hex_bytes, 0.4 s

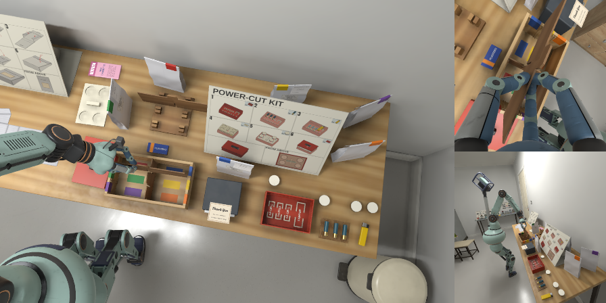R -293 1039 181, 57 82 -9, -16 0 -99, 0, tips 0 -9 146, 5 4 146, -5 4 145. Base. Camera 1222, 0 98 21, 100 0 0

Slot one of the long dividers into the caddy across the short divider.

7858018AB7FA7E17FEC12800800800800800800800800800800800800
